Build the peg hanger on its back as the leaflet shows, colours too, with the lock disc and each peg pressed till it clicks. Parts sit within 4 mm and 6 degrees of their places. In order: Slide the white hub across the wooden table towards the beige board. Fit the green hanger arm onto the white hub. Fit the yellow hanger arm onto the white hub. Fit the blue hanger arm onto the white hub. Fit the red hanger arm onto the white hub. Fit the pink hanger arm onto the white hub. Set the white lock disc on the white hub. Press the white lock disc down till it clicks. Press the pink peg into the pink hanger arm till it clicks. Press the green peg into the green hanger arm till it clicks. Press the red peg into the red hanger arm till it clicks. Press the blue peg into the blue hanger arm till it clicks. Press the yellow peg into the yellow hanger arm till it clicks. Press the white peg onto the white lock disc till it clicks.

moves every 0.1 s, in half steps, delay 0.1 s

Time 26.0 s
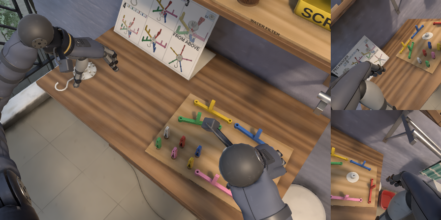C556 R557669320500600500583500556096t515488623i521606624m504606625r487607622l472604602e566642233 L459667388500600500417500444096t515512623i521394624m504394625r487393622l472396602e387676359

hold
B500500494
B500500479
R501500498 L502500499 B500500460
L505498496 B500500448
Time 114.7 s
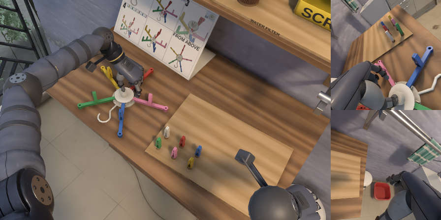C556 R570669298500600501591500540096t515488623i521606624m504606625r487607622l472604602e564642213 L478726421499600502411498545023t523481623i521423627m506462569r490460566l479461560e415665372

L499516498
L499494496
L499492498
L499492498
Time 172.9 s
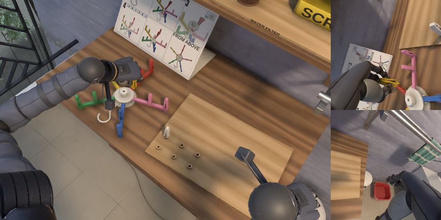C556 R570669299500600500591500540096t515488623i521606624m504606625r487607622l472604602e564642213 L477705417487590542410508456000t522454622i523427627m506464572r490460566l479461560e393685353

L476500537500444500500e520484525
L476500537500444500500
L478500536500444500500
L475500535500444500500
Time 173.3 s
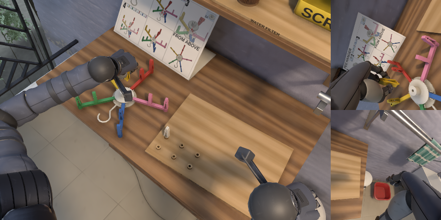C556 R570669299500600500591500540096t515488623i521606624m504606625r487607622l472604602e564642213 L472706423473590535432508427000t522454622i523427627m506464572r490460566l479461560e397682358

L474500537501444502500
L474500537501444502500
L474500539502444499500e536452535
L472500540502444499500
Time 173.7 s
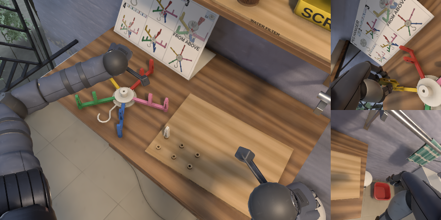C556 R570669299500600500591500540096t515488623i521606624m504606625r487607622l472604602e564642213 L465706432460590519472508404000t522454622i523427627m506464572r490460566l479461560e406673366

L469498541500444500500
L467498544500444500500
L467502544502446499500
L468508545502446499500
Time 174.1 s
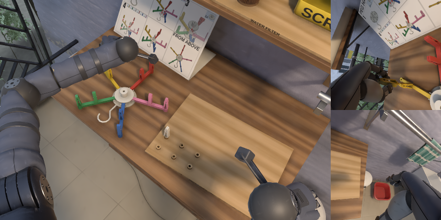C556 R570669299500600500591500540096t515488623i521606624m504606625r487607622l472604602e564642213 L459706439456590504509508401000t522454622i523427627m506464572r490460566l479461560e414670370

L465516549500446500500
L466534546501454502500
L469562541501466502500
L478572530501480502500
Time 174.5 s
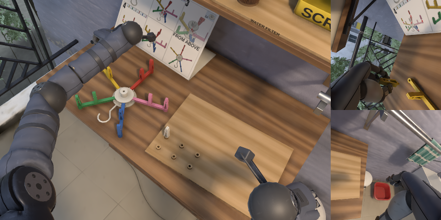C556 R570669300500600500591500540096t515488623i521606624m504606625r487607622l472604602e563642213 L451709449458590487546508412000t522454622i523427627m506464572r490460566l479461560e430675372

L490566516
L497546505
L500520500502502499500
hold
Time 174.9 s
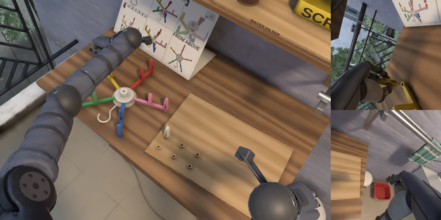C556 R570669300500600500591500540096t515488623i521606624m504606625r487607622l472604602e564642213 L448723453459589483554509416000t522454622i523427627m506464572r490460566l479461560e438679371

hold
hold
L503504495506504506500
L504506493510506512500
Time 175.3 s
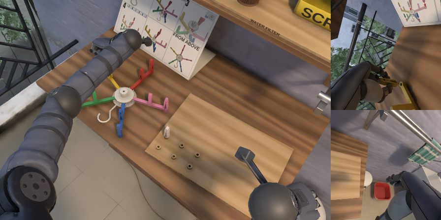C556 R570669299500600500591500540096t515488623i521606624m504606625r487607622l472604602e564642213 L448723453459590484554510416000t522454622i523427627m506464572r490460566l479461560e437679371

hold
L501500498
hold
hold
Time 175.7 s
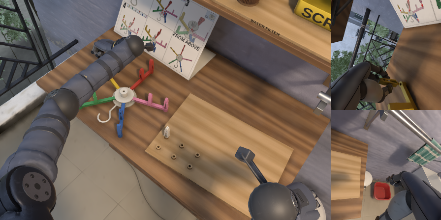C556 R570669299500600500591500540096t515488623i521606624m504606625r487607622l472604602e564642213 L449724452454588488551515415000t522454622i523427627m506464572r490460566l479461560e436680371

L500502500502500499500
L500506500
L500506500
L500506500
